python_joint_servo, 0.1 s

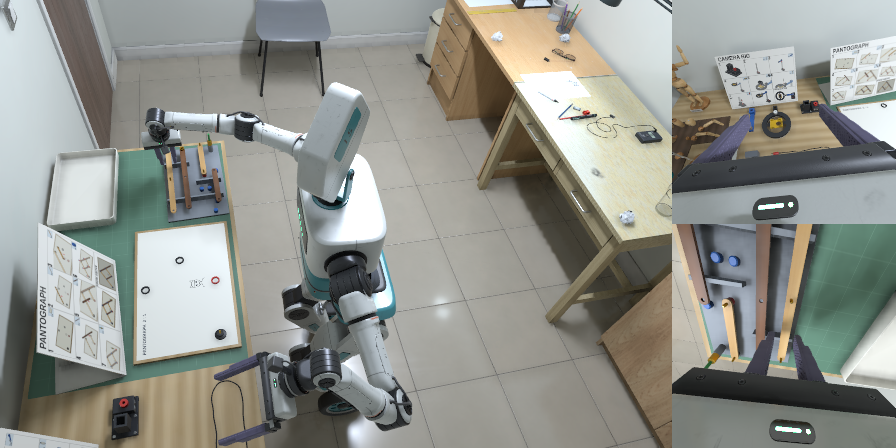R joints 73 46 -59 45 -125 92 -101, 571 -559 87, 1 -24 -97, 100 9 -1, 36. L joints -30 65 84 124 -93 89 12, 381 503 377, 83 0 -56, 3 -100 4, 128. Torso joints 304. Base. Camera 299 891 1510, -17 -60 -78, -98 17 8
right.servo_j([1.275, 0.802, -1.031, 0.785, -2.184, 1.612, -1.760])
right.gripper.move(0.036)
left.servo_j([-0.523, 1.129, 1.463, 2.170, -1.624, 1.555, 0.213])
left.gripper.move(0.128)
torso.move(0.304)
base.move(0.000, 0.000, 0.000)

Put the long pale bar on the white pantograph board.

right.servo_j([1.264, 0.807, -1.031, 0.800, -2.187, 1.600, -1.746])
